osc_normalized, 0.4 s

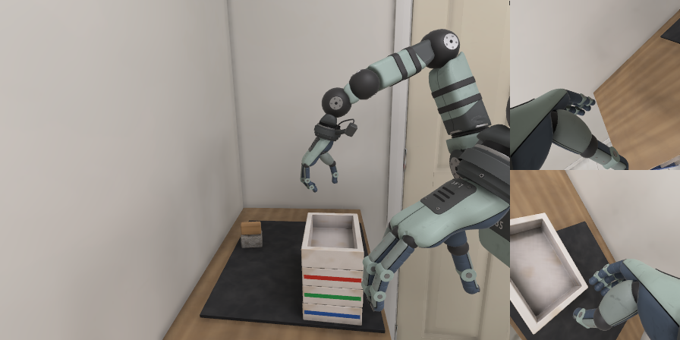R 444 -218 277, -33 -3 -94, 94 -1 -33, 40, tips 12 13 104, 18 66 105, 3 66 105, -11 66 102. L 432 297 330, 0 0 -100, -100 0 0, 81, tips 13 10 103, 18 -89 104, 3 -89 105, -11 -90 102. Base. Camera 579 604 547, 4 -96 -26, -100 -3 -7

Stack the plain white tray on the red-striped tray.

[-0.067, -0.105, 0.011, 0.002, -0.006, -0.001, 0.00, 0.000, 0.000, 0.000, 0.000, 0.000, 0.000, 0.000, 0.000, 0.000, 0.000, 0.000, 0.000, 0.003, -0.007, 0.001, 0.000, 0.000, 0.000, -1.00, 0.000, 0.000, 0.000, 0.000, 0.000, 0.000, 0.000, 0.000, 0.000, 0.000, 0.000, 0.000, 0.000, 0.000, 0.000]
